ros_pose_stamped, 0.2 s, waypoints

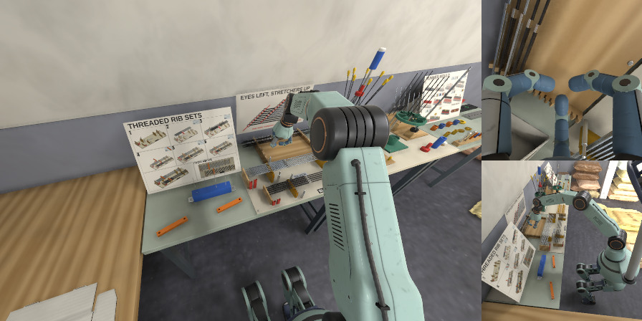R 646 -191 62, 26 3 -96, -96 0 -26, 20, tips 0 -18 133, 16 9 133, -15 9 133. Base. Head -18 45. Camera 86 185 586, 67 -22 -71, -31 -95 0
pose: {position: {x: 0.6459, y: -0.1906, z: 0.0617}, orientation: {x: -0.702, y: 0.700, z: -0.085, w: 0.103}}
gripper: {position: 0.0197}
thumb: {thumb_x: 0.0000, thumb_y: -0.0179, thumb_z: 0.1326}
index: {index_x: 0.0155, index_y: 0.0091, index_z: 0.1328}
middle: {middle_x: -0.0153, middle_y: 0.0087, middle_z: 0.1326}
base: {forward: 0.0000, left: 0.0000, turn_left: 0.000}
head: {pan: -0.314, tilt: 0.785}

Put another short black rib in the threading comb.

pose: {position: {x: 0.7148, y: -0.2069, z: 0.0294}, orientation: {x: -0.704, y: 0.694, z: -0.102, w: 0.108}}
gripper: {position: 0.0198}
thumb: {thumb_x: 0.0000, thumb_y: -0.0185, thumb_z: 0.1330}
index: {index_x: 0.0163, index_y: 0.0088, index_z: 0.1327}
middle: {middle_x: -0.0152, middle_y: 0.0085, middle_z: 0.1327}
base: {forward: -0.0003, left: -0.0006, turn_left: 0.001}
head: {pan: -0.313, tilt: 0.785}
